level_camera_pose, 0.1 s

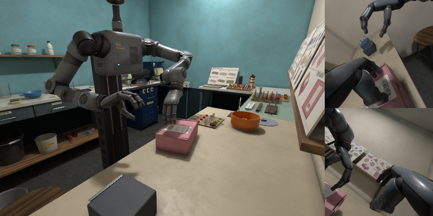R -106 189 578, 77 57 -31, 52 -82 -23, 52, tips 16 13 124, 27 82 125, 6 81 125, -16 82 121. L 36 264 688, 5 100 -2, 35 0 94, 57, tips 17 -10 124, 27 -86 125, 6 -83 125, -16 -82 121. Base. Camera 1204, 0 30 96, 100 1 0
R474547395577557469552418477052t500500500i500500500m500500500r500500500 L509566422505600498535500594057t500500500i500500500m500500500r500500500 B500500500

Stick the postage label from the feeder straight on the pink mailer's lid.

R474547395576556469552417478073t500489500i500510500m500510500r499510500 L512560428504600498529501596073t500508501i501494500m500491500r499490500
